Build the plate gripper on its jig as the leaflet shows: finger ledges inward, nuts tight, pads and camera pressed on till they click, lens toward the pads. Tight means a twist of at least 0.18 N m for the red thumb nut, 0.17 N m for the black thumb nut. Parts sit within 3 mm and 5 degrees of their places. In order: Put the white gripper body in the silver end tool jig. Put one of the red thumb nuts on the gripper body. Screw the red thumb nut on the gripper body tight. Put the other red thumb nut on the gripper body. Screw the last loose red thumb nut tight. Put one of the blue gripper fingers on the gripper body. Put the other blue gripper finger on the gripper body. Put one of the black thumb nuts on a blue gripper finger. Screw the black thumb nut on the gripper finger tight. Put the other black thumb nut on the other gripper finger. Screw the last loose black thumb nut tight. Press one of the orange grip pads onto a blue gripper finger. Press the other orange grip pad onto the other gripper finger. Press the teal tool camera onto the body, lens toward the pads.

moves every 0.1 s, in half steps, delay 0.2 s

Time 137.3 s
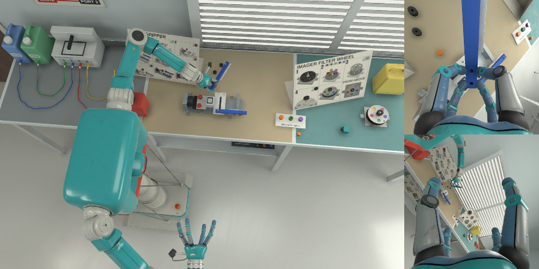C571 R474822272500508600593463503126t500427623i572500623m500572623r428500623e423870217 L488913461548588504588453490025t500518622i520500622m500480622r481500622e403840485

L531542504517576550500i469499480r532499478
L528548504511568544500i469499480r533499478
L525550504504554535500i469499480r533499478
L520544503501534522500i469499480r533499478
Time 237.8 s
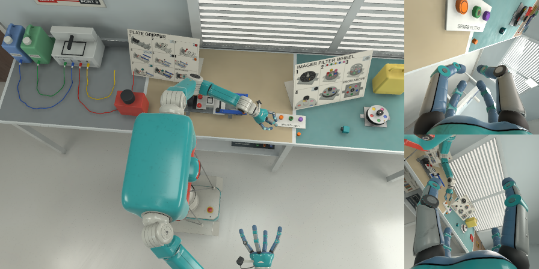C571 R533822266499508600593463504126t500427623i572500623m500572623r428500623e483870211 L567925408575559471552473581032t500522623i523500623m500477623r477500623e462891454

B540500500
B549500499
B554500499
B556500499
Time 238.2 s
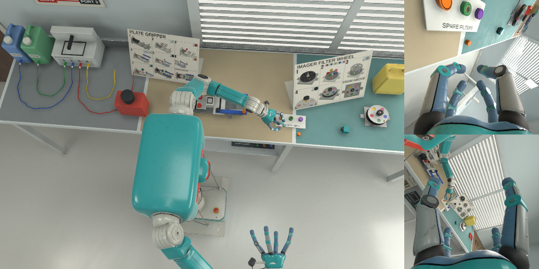C571 R550822265499508600593464503126t500427623i572500623m500572623r428500623e499870209 L583926407575560471552473581032t500522623i523500623m500477623r477500623e478891453

B550500499
B540500499
B527500499
hold
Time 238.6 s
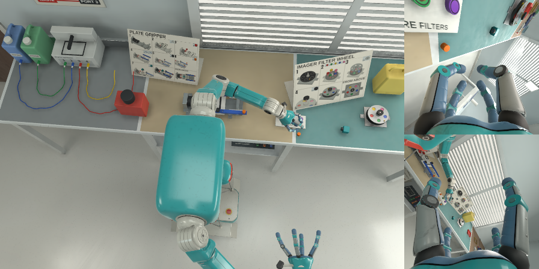C571 R572823263499508600593464504126t500427623i572500623m500572623r428500623e519870207 L605926405575560471552473581032t500522623i523500623m500477623r477500623e498891451

hold
hold
hold
hold
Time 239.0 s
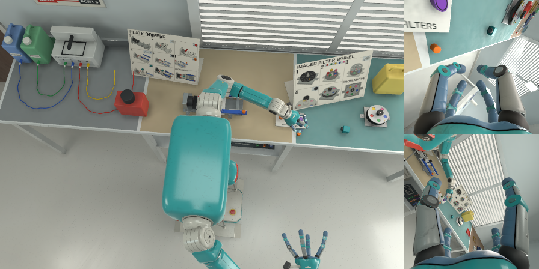C571 R573822263499508600593463503126t500427623i572500623m500572623r428500623e522870207 L606925405575559471552473581032t500522623i523500623m500477623r477500623e502891451

hold
hold
L502508499507502510500t500501500i501500500m500499500r499500500 B500500500
L509522498514504522500
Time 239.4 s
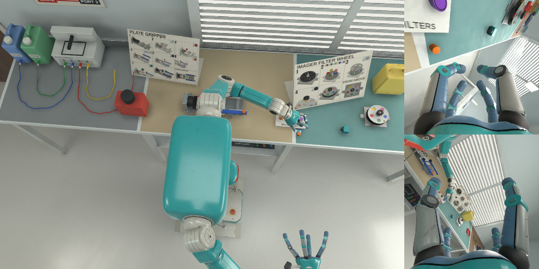C571 R573822263499508600593463503126t500427623i572500623m500572623r428500623e522870207 L607925405575560471552473581032t500522623i523500623m500477623r477500623e502891450

L513530500520506533500t500501500
L507532500523508540500
L502528499525508546500
L499524498526508551500
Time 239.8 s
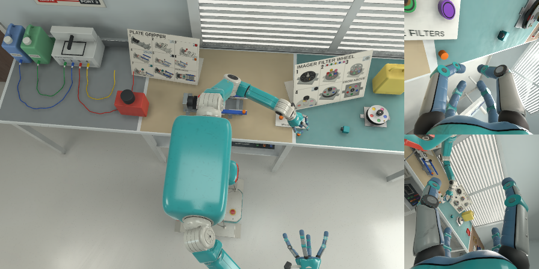C571 R574822263499508600593464503126t500427623i572500623m500572623r428500623e523870207 L609932405558578477562476575034t500523623i524500623m500476623r477500623e514887450

L496516495524508552500
L494508495522508549500
L491502494518506544500
L489500496516506538500
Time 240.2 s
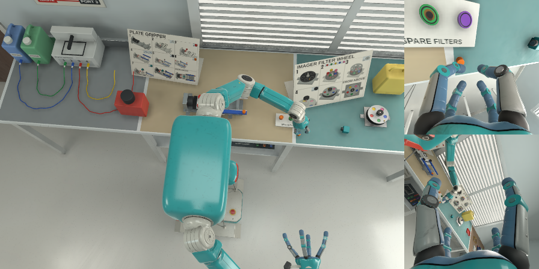C571 R574822262499508600593464503126t500427623i572500623m500572623r428500623e522870207 L608937404524597491573488567034t500523623i524500623m500476623r477500623e531881443

L492504496512504529500
L496508495507502520500
L496506498504502509500
L497498500
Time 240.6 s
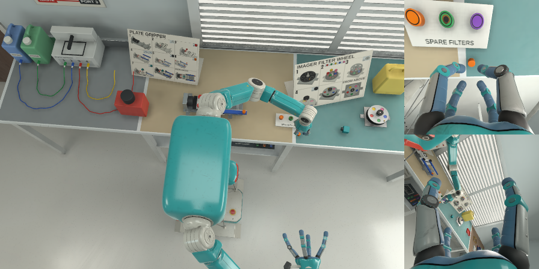C571 R574822262499508600593464503126t500427623i572500623m500572623r428500623e522870207 L606939404501600499577500564034t500523623i524500623m500476623r477500623e540878436

hold
L498498501500500500500
hold
hold
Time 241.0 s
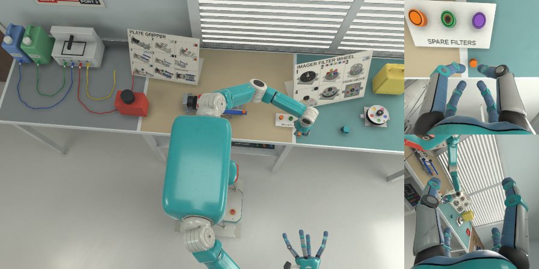C571 R573822263499508600593463503126t500427623i572500623m500572623r428500623e522870207 L605939404500600500577500564034t500523623i524500623m500476623r477500623e541878436

L499496498
hold
hold
hold
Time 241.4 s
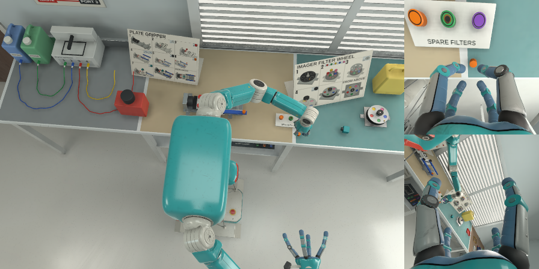C571 R573822263499508600593464503126t500427623i572500623m500572623r428500623e522870207 L606939404500600500577500564034t500523623i524500623m500476623r477500623e541878436

hold
L497498502
hold
hold
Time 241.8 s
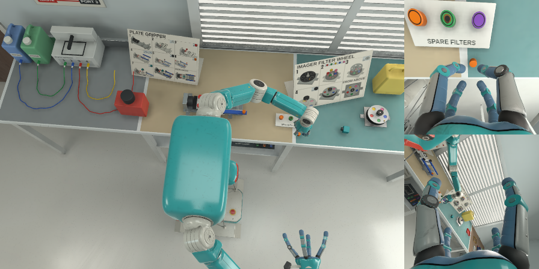C571 R573822262499508600593464503126t500427623i572500623m500572623r428500623e522870207 L605939404500600500577500564034t500523623i524500623m500476623r477500623e541878436

hold
L500510500
L503524500
L503536500501498502500
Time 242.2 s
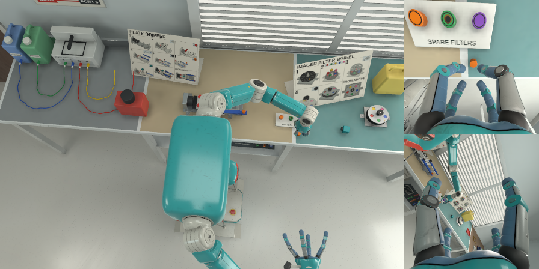C571 R573822262499508600593464503126t500427623i572500623m500572623r428500623e522870207 L605940404500600500577500564034t500523623i524500623m500476623r477500623e541878435

L503540500
L503536500
L500530500
L497524500
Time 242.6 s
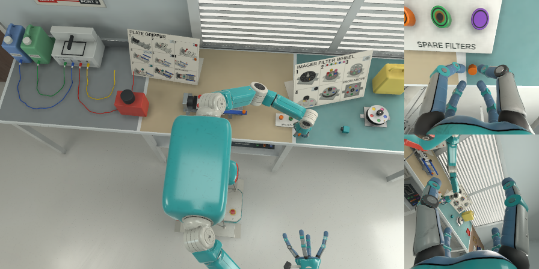C571 R574822262499508600593464503126t500427623i572500623m500572623r428500623e522870207 L606949404499600500577500564034t500523623i524500623m500476623r477500623e542880432

L498516501
L498506501
hold
hold
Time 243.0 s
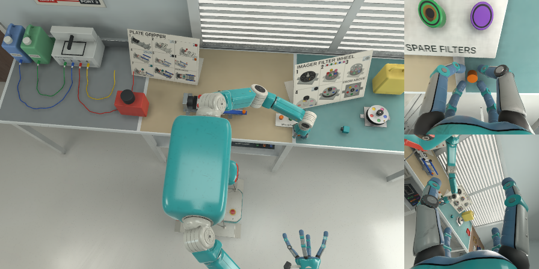C571 R573822262499508600593464503126t500427623i572500623m500572623r428500623e522870207 L606953404499600500577500564034t500523623i524500623m500476623r477500623e542881430

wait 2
Lt500495500i495500500m500505500r504500500
L500496500
Lt500495500i495500500m500505500r504500500
Lt500495500i495500500m500505500r505500500
Lt500495500i495500500m500505500
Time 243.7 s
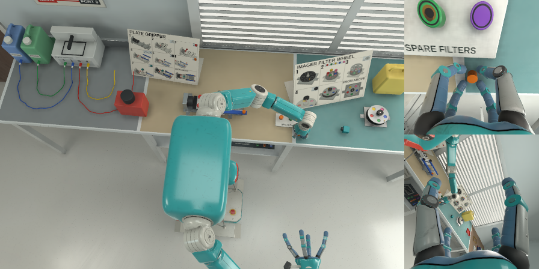C571 R573822262499508600593464503126t500427623i572500623m500572623r428500623e522870207 L606953404500600500577500564026t500519623i520500623m500480623r479500623e542881430

Lt500495500i495500500m500505500r505500500
Lt500495500i495500500m500505500r505500500
Lt500499500i495500500m500501500r505500500
Lt500498499i498500499m500503499r502500499
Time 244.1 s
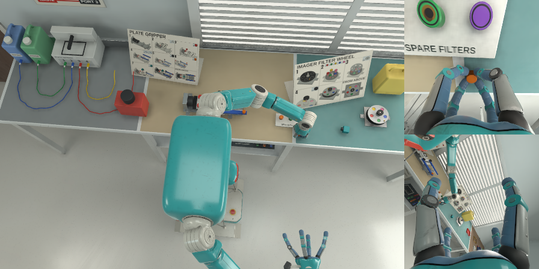C571 R573822262499508600593464503126t500427623i572500623m500572623r428500623e522870207 L607953404500600500577500564016t500514624i515500623m500484624r484500623e542881430

Lt500490494i487500493m500515492r513500493
Lt500482489i476500484m500526484r524500485
Lt500477485i470500478m500531477r530500478
Li472500479m500530478r529500479
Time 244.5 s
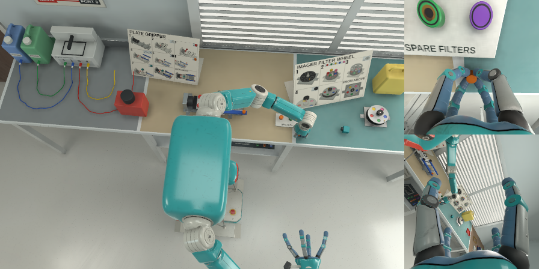C571 R573822262499508600593464503126t500427623i572500623m500572623r428500623e522870207 L607953404500600500577500564012t500512623i512500623m500486623r486500623e542881430

Lt500479486
hold
hold
L500478503
L500458510500500497500
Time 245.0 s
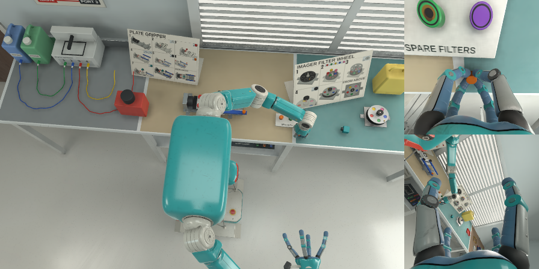C571 R573822262499508600593464503126t500427623i572500623m500572623r428500623e522870207 L607953404500600500577500564011t500511622i512500622m500487623r487500622e542881430

L502442529499494488500
L503438548496486478500
L502440559492476463500
L500446563488470451500
